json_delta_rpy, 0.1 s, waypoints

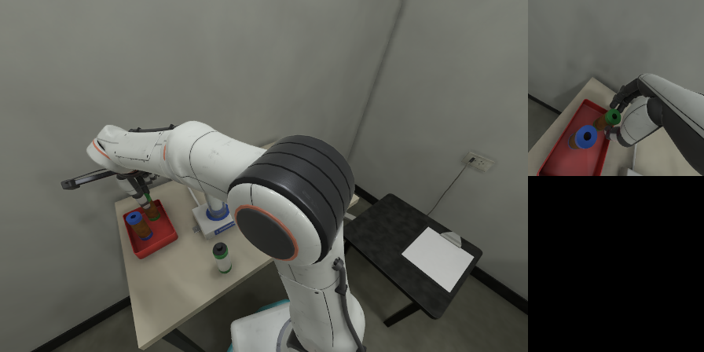R 563 396 110, -1 0 -100, 95 32 -1, 45, tips 22 33 177, 34 100 179, 9 100 178, -14 59 82, -31 58 74. Camera 22 134 609, 72 -21 -67, -28 -96 0

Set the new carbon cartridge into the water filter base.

{"arm": {"position": {"x": -12.4, "y": -6.8, "z": 50.0}, "rotation": {"roll": 0.0, "pitch": 0.1, "yaw": -7.8}, "grip": 0.41, "thumb": {"thumb_x": -0.5, "thumb_y": -5.2, "thumb_z": 0.0}, "index": {"index_x": -0.4, "index_y": 5.8, "index_z": 0.0}, "middle": {"middle_x": -0.1, "middle_y": 6.0, "middle_z": 0.0}, "ring": {"ring_x": 0.0, "ring_y": -1.8, "ring_z": 8.9}, "little": {"little_x": 0.4, "little_y": -1.7, "little_z": 6.4}}}
